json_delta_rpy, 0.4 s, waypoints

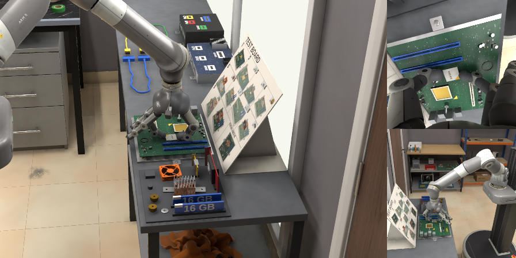R 629 145 26, 0 0 -100, -93 35 0, 32, tips 0 -30 158, 30 124 158, 0 26 160, -30 124 158. Camera 272 -1519 1106, 21 83 -52, 97 -23 3

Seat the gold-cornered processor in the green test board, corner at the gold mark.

{"arm": {"position": {"x": 0.1, "y": 0.0, "z": -0.1}, "grip": 0.18, "thumb": {"thumb_x": 0.0, "thumb_y": 2.0, "thumb_z": -1.0}, "index": {"index_x": 0.0, "index_y": -10.8, "index_z": 8.1}, "middle": {"middle_x": 0.0, "middle_y": -3.0, "middle_z": -1.0}, "ring": {"ring_x": 0.0, "ring_y": -6.9, "ring_z": 5.5}}}
